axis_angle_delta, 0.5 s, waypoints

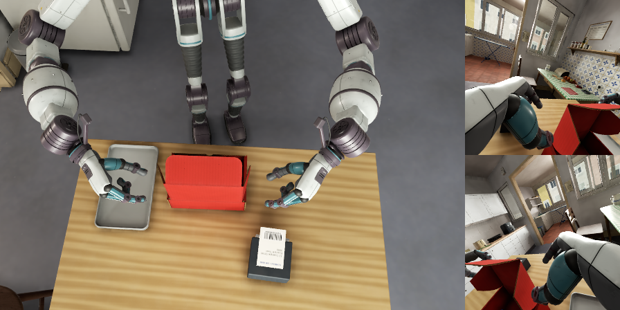R 665 -320 204, 18 83 -54, 98 -12 14, 40, tips 21 16 153, 21 99 155, 9 54 93. L 752 35 206, -16 -78 -60, -94 30 -14, 39, tips 21 -17 153, 21 -99 155, 8 -54 93. Camera 1110 -155 1295, -40 9 -91, 20 98 1

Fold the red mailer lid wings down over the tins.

right position: -0.1 4.6 0.5; rotation: -0.04 -0.48 0.88 4.0; gripper: 4.0; thumb: 0.0 0.0 0.0; index: 0.0 0.0 0.0; middle: 0.0 0.0 0.0
left position: -2.0 -4.7 0.5; rotation: -0.08 -0.37 -0.92 4.9; gripper: 3.9; thumb: 0.1 0.0 0.0; index: 0.0 0.0 -0.1; middle: 0.0 0.0 0.1
